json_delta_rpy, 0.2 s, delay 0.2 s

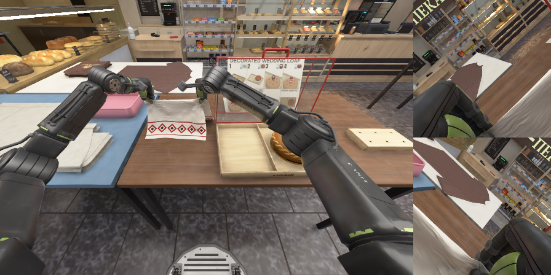R 682 30 161, 32 8 -94, 91 25 33, 0, tips 17 34 123, 21 47 125, 3 43 124, -12 47 122, -27 88 109. L 682 253 162, 33 -9 -94, -91 23 -34, 0, tips 15 -33 123, 21 -45 124, 4 -45 124, -12 -47 122, -28 -49 109. Base. Camera 106 2 480, 71 0 -70, 0 -100 0

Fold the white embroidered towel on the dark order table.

{"right": {"position": {"x": 25.1, "y": -0.2, "z": 25.9}, "rotation": {"roll": 1.2, "pitch": -4.1, "yaw": 0.0}}, "left": {"position": {"x": 25.4, "y": 0.6, "z": 26.7}, "rotation": {"roll": -1.3, "pitch": -4.1, "yaw": 0.4}}}
